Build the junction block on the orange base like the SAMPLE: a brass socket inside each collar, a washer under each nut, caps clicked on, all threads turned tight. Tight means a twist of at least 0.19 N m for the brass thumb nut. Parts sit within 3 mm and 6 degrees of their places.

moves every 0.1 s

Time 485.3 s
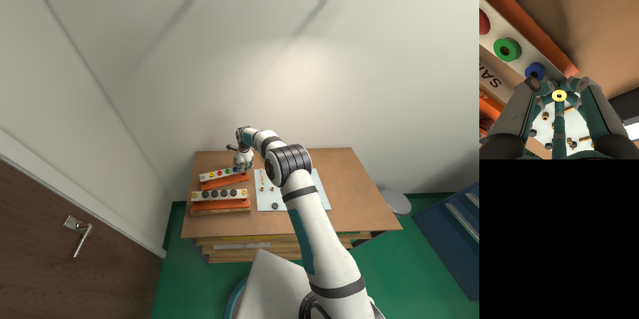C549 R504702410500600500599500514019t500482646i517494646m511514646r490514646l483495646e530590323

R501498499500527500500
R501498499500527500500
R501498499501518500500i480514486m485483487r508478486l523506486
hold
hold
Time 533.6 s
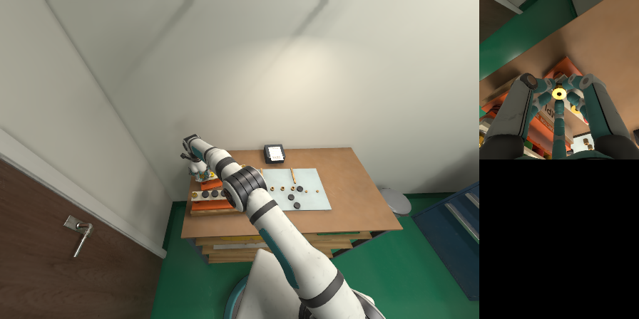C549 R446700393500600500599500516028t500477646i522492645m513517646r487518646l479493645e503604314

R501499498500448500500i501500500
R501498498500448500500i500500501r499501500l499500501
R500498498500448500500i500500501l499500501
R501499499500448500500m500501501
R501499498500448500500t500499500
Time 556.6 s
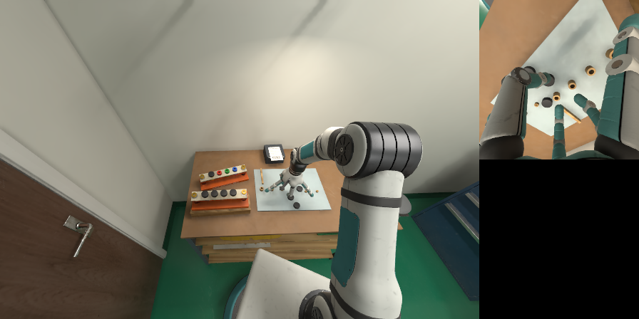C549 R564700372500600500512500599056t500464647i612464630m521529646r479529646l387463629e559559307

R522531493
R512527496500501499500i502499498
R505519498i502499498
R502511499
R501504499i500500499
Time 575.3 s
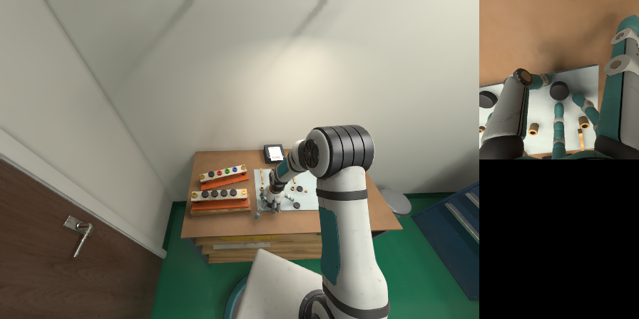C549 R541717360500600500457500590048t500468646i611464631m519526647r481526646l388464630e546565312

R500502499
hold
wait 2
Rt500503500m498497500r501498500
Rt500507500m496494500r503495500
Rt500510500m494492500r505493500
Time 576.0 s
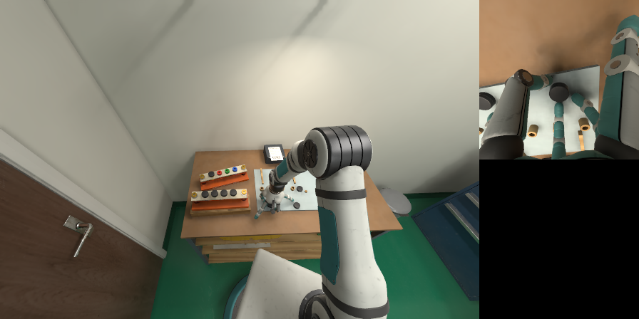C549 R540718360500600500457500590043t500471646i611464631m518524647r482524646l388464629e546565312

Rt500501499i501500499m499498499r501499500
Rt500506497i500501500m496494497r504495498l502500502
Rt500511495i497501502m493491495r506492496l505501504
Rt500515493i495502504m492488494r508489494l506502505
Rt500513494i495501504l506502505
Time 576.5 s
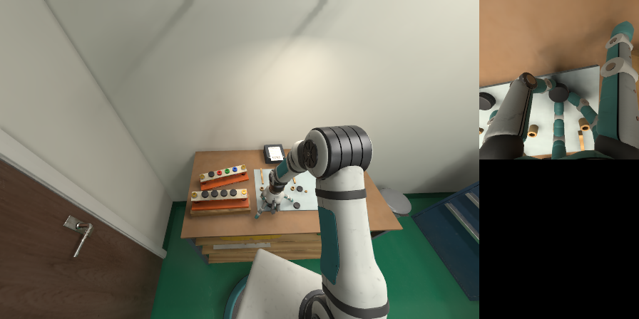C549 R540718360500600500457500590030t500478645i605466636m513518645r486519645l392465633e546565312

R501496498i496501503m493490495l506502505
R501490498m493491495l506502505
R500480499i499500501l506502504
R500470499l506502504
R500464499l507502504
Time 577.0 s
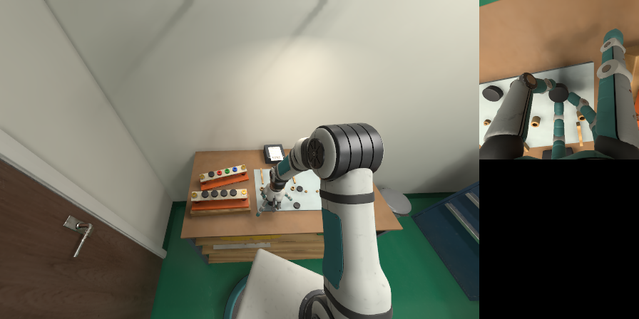C549 R540710359500600500457500590030t500478645i600467640m513518645r486519645l400468639e546560307

R501461499l507502504
R499461500l507502504
R494461502500501500500i499500500l506502503
R487462506
R479463512500501500500i498501501l503501501
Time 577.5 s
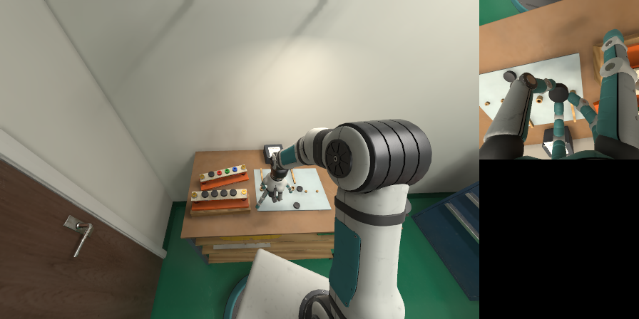C549 R537689361500600500458500591030t500478645i599468640m513518645r486519645l410470644e546549295

R470469517500501500500i495502503
R462478521500502500500
R457488524500503500500
R455495525500503500500i497501502
R455499524500503500500
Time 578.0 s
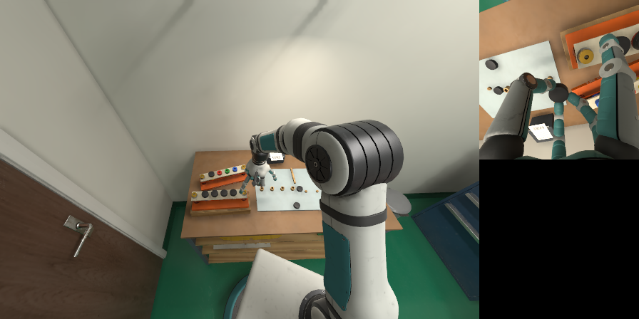C549 R516679374501600500462500592030t500478645i594469643m513518645r486519645l411471645e538552297

R456500524500503501500
R456499524500504501500
R456499524500504501500i501500499
R455501524501503500500
R456505525501503500500
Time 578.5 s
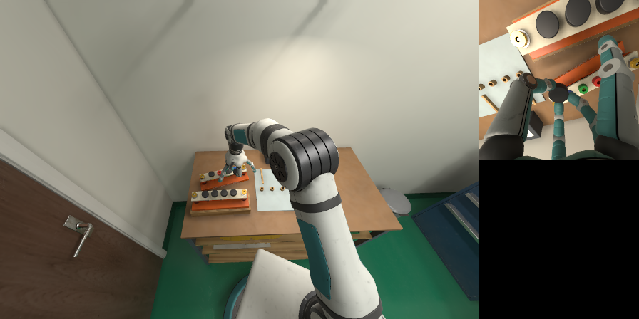C549 R492680388501600500468501595030t500478645i593470644m513518645r486519645l411471645e526565307

R457512524i498501501m492491495
R461521521501502501500
R467525517501502501500
R476526513
R485522508
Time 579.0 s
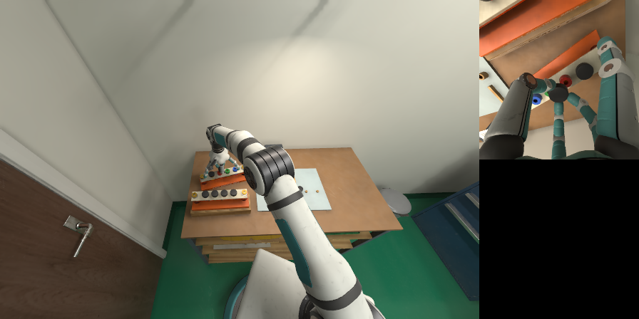C549 R472691399501600500471501596030t500478645i591471644m513519646r486519645l411471645e516587316

R493514503
R498506500
R501502499
R501501499
hold
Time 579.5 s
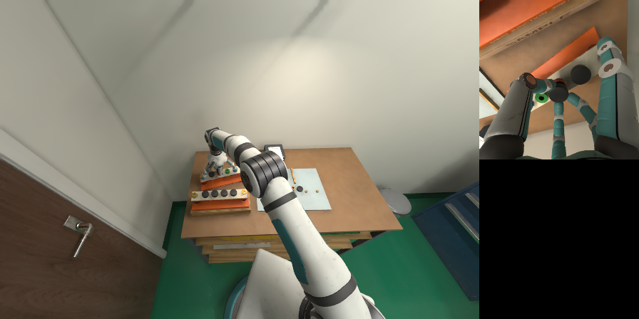C549 R470696400500600500471500596030t500478645i591471645m513519646r486519645l411471645e514591318

hold
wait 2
R501498498
Ri499500500m493490494r508491495
R501498498500501500500
hold
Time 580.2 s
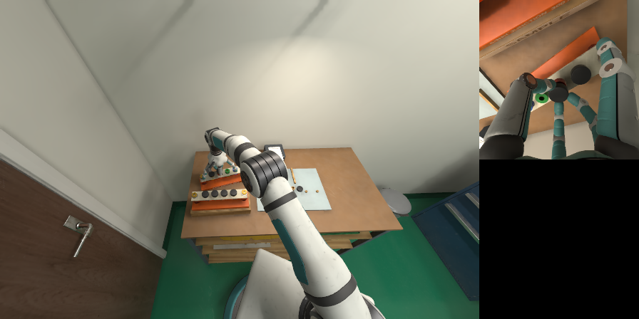C549 R470696400500600500472500596030t500478645i590471645m513518646r486519645l411471645e514591317

R501499498500500500500i499500500
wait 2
R500501498
R499505498
R500506498
R500505499
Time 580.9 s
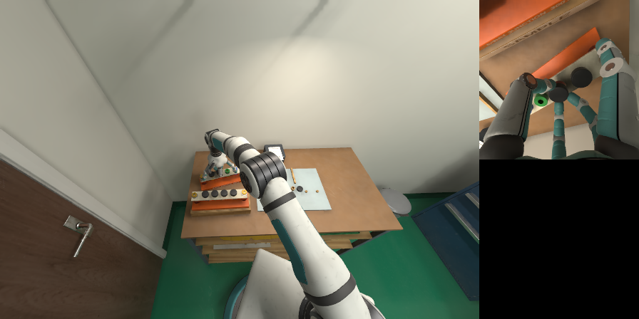C549 R470698400500600500472500596029t500478645i589471645m513518646r486519645l411471645e514592318

R501503499
R501502498
R501501498
R501501498
hold
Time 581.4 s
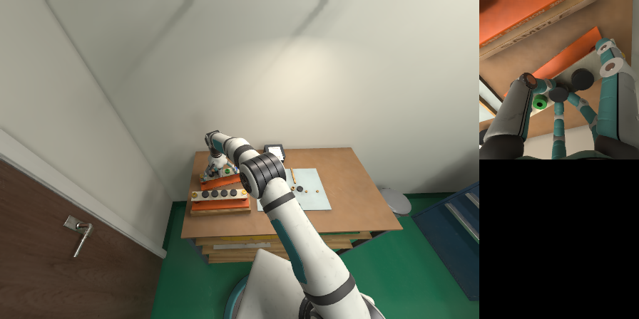C549 R470700400500600500472500596029t500478645i589471645m513518646r486519645l411471645e514593318

hold
Rt500506497m496495497r504495497
R501498499t500499500m499500500r500499500
Rm500501500r500501500
Rr500501500
Rt500500499m500501500r500501500
Rt500499500m501501500r499501500
Rt500497500m502502500r498503500
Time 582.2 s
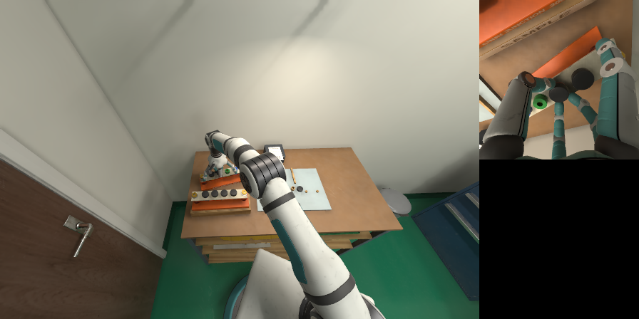C549 R470700400500600500472500596034t500475645i589471645m514520646r485521646l411471645e514593318

R500498498m502502499
R500497498i506498497m502503500r499502500l494498497
R501494498t500498500i512496493r499501500l485495492
R501489498t500497501i513496492m502502501l484495491
R502483498i513496492r499501501l486496490
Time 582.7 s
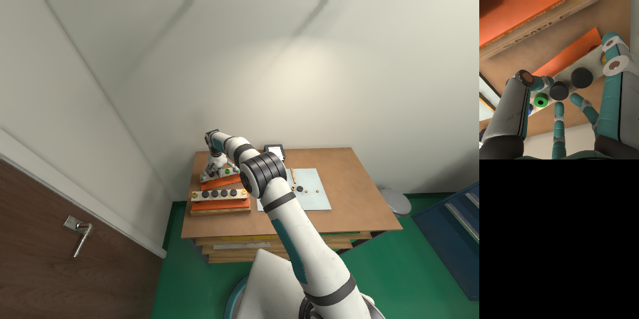C549 R470698400500600500472500596041t500472645i597469641m517523646r483524646l401468640e514592318

R507474496t500498501i510497493l491497493
R515468493i508497493l493498494
R526472489i506498495l495498496
R536483485m500501500
R544492482i503499498l498499498
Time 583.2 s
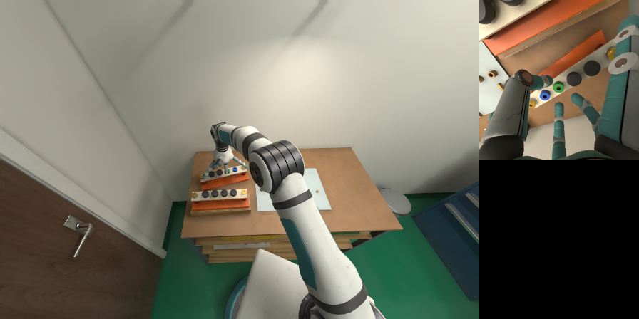C549 R480685396500600500472500596044t500470646i612464630m518524646r482525647l389464630e521576313

R549497480
R552499478
R552498478
R552498478
R552499478
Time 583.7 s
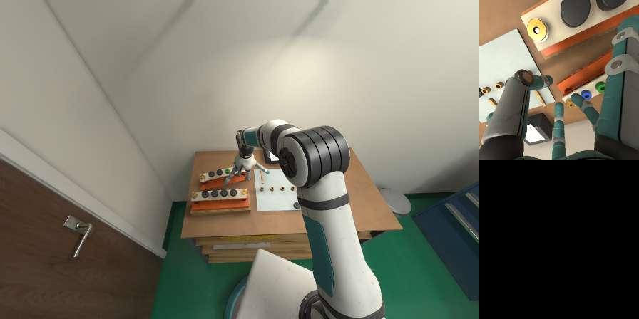C549 R505685386500600500472500596044t500470646i612464630m518525646r482525647l387463629e534561306

R551499479
R551499479
R552500479
R552502479
R552508478
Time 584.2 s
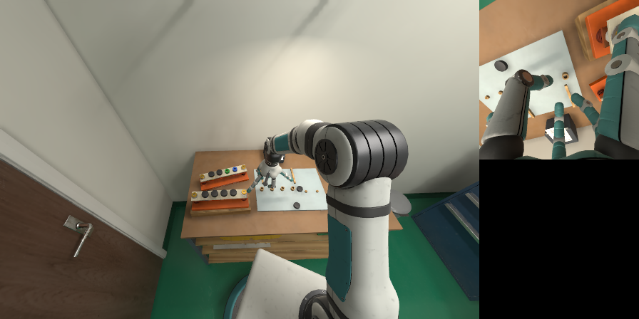C549 R536685374500600500472500596044t500470646i612464630m518525646r482525647l387463629e546553300

R551516478
R551524479
R551531479
R549534480
R545534481
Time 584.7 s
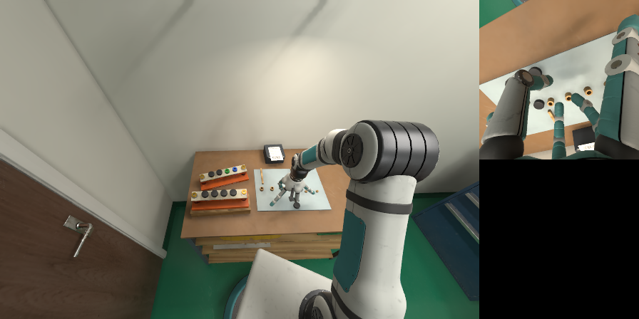C549 R564700363499600500472500596044t500470646i612464630m518525646r482525647l387463629e559555303

R536532484
R526528489
R515520493
R506512497
R502505498
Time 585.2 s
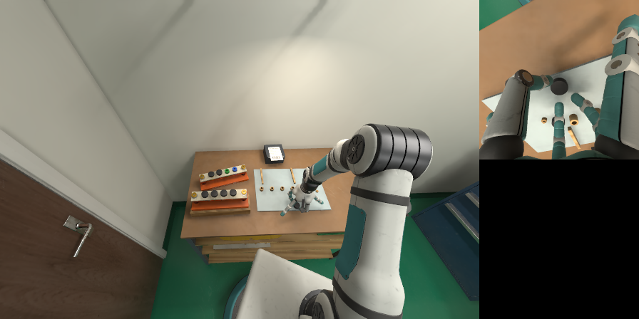C549 R576713358500600500472500596044t500470646i612464630m518525646r482525647l387463629e566562309

hold
hold
hold
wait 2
R500499500
R500500500
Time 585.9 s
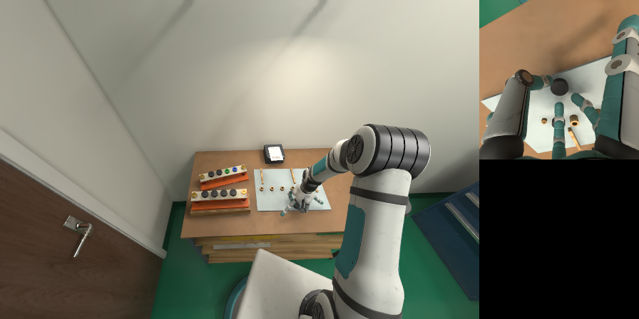C549 R576714358500600500472500596044t500470646i612464630m518525646r482525647l387463629e566562309

R500500499
hold
hold
R500504499
R500508498
R500509498
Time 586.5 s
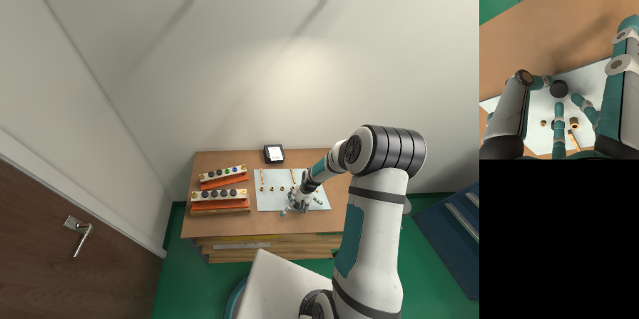C549 R576716358500600500472500596044t500470646i612464630m518525646r482525647l387463629e566564310

R501507499
hold
hold
hold
Rt500503500m498497500r502497500
Rt500504500m498496500r503495500
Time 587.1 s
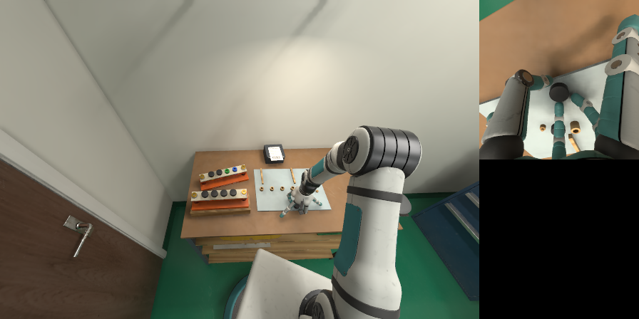C549 R576718358500600500472500596044t500470646i612464630m518525646r482525647l387463629e567565311

Rt500504500m497496500r503495500
Rt500504500m497496500r503495499
Rt500504500m497496500r503496499
Rt500504500m497496500r502497500
Rt500504498m498497498r503496498l501501501
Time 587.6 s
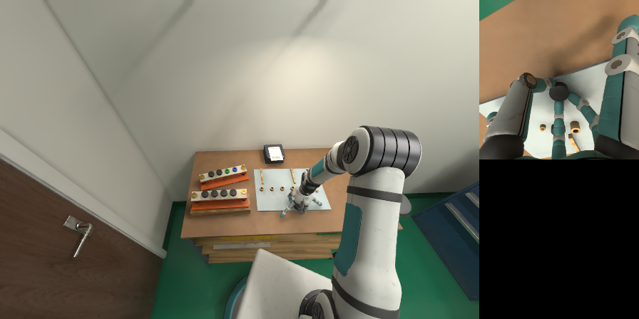C549 R576718358500600500472500596032t500476647i612464630m514519647r486519647l387463629e567565311

Rt500510494i497501502m495493495r506492495l504501504
Rt500514492i494502505m493490493r508489493l507502506
Ri493502506
R500496499i495502504m493490495l506502505
R499489499i497501502l506502505
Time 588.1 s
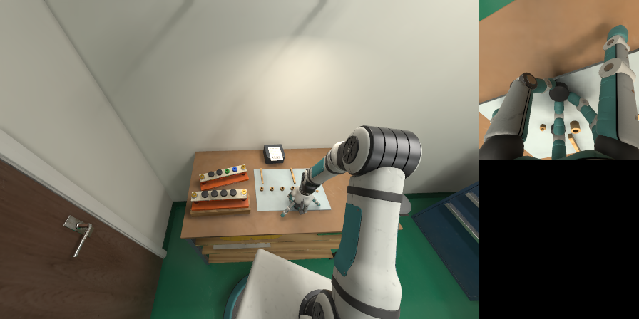C549 R576718358500600500472500596029t500477646i603467638m514518646r487518646l394465635e566565311

R494479501i497501502l506502505
R487468505i497501502r507489494l506502504
R476461511i496501503l503501502
R465459516
R458459519i498501501m492491494l503501502
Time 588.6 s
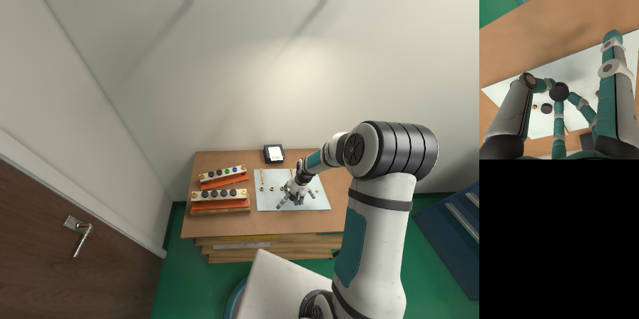C549 R565701363500600500472500596029t500477646i598468641m514518646r487518646l401468640e559555303

R454459521i501500499
R452460522500499501500
R451463522
R450472523
R450484523500499500500
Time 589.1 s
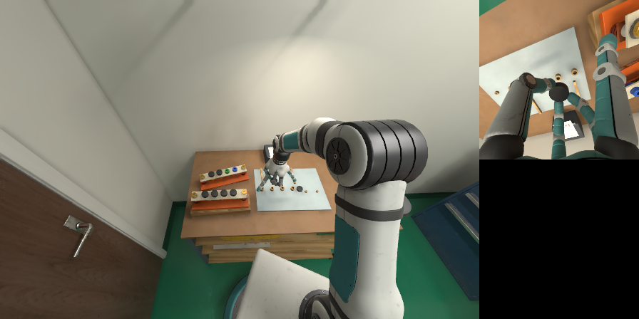C549 R539681376500600500471500596029t500477646i595469643m513518646r487517646l404468642e547552299

R451494522
R451498522500499501500
R451499522
R451499522
R451500522
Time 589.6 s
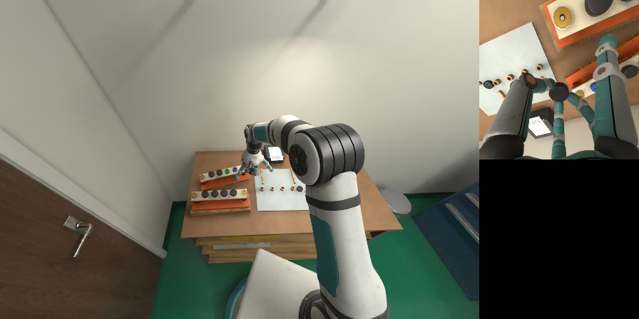C549 R514679387500600499470501595029t500477646i595469643m513518646r487517646l404468642e535561307

R451503522501499500500
R453510522
R455519521
R462525517
R471528512
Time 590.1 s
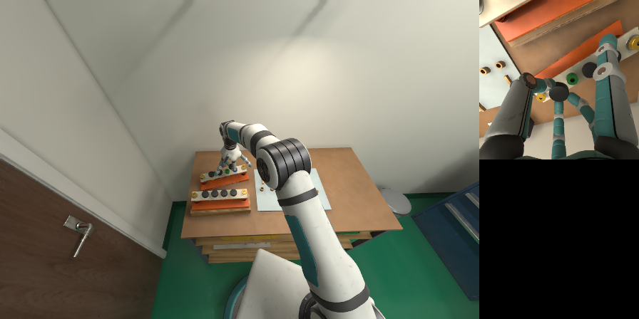C549 R486687401501600500469501595029t500477646i595469643m513518646r487517646l404468642e522580316

R482524508
R492516503
R498507500m494490495r508490494
R500502499
hold
